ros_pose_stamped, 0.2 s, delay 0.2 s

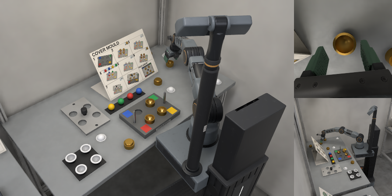R 693 -278 950, 37 -3 -93, -8 -100 0, 66. Base. Camera -555 730 1967, 63 -42 -65, -54 -84 1
pose: {position: {x: 0.6932, y: -0.2779, z: 0.9499}, orientation: {x: 0.981, y: -0.037, z: 0.188, w: 0.006}}
gripper: {position: 0.0664}
base: {forward: 0.0000, left: 0.0000, turn_left: 0.000}

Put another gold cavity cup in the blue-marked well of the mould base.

pose: {position: {x: 0.7041, y: -0.2812, z: 0.9151}, orientation: {x: 0.982, y: -0.037, z: 0.186, w: 0.005}}
gripper: {position: 0.0264}
base: {forward: -0.0001, left: 0.0000, turn_left: 0.001}
